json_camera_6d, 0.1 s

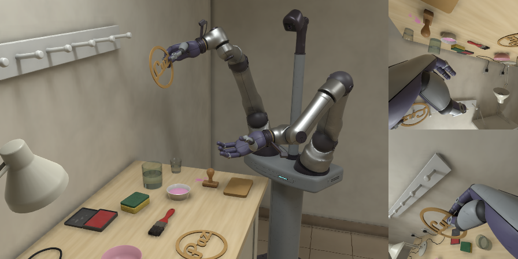R -97 -272 1553, -39 52 -76, -87 5 49, 0, tips 17 45 136, 23 59 138, 5 59 137, -13 63 133. L 133 55 1427, -63 -16 -76, 72 -49 -49, 77, tips 16 -5 137, 27 -98 138, 5 -98 138, -16 -99 134. Camera 732, -1 -95 -32
{"right": {"position": [-0.097, -0.272, 1.553], "rotation": [-0.292, -0.850, -0.438, -0.872, 0.049, 0.486], "gripper": 0.000, "thumb": [0.017, 0.045, 0.136], "index": [0.023, 0.059, 0.138], "middle": [0.005, 0.059, 0.137], "ring": [-0.013, 0.063, 0.133]}, "left": {"position": [0.133, 0.055, 1.427], "rotation": [0.292, 0.859, -0.420, 0.721, -0.486, -0.493], "gripper": 0.077, "thumb": [0.016, -0.005, 0.137], "index": [0.027, -0.098, 0.138], "middle": [0.005, -0.098, 0.138], "ring": [-0.016, -0.099, 0.134]}}

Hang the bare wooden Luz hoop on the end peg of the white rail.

{"right": {"position": [-0.120, -0.302, 1.554], "rotation": [-0.154, -0.892, -0.425, -0.908, -0.042, 0.417], "gripper": 0.000, "thumb": [0.020, 0.062, 0.130], "index": [0.022, 0.047, 0.133], "middle": [0.005, 0.054, 0.135], "ring": [-0.013, 0.062, 0.133]}, "left": {"position": [0.167, 0.084, 1.396], "rotation": [0.365, 0.851, -0.378, 0.732, -0.513, -0.448], "gripper": 0.106, "thumb": [0.017, 0.011, 0.136], "index": [0.028, -0.113, 0.138], "middle": [0.005, -0.115, 0.138], "ring": [-0.018, -0.114, 0.134]}}
